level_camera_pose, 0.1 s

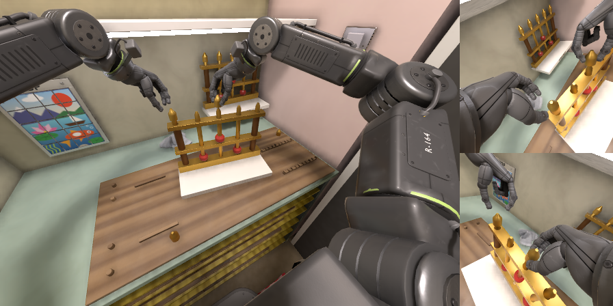R -34 196 459, -25 94 -23, -68 0 73, 17, tips 13 25 104, 20 55 105, 5 54 105, -9 35 47, -18 35 43. L -193 191 424, 31 95 -3, -5 -2 -100, 32, tips 13 -17 105, 19 -61 105, 5 -61 105, -8 -34 55, -18 -33 50. Base. Camera 490, 0 67 74, 100 0 0
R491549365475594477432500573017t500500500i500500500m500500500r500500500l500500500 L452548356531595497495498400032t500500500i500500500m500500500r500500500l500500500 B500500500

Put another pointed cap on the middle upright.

R492552365475594478432499573002t501510497i499493498m500495498 Li500501500
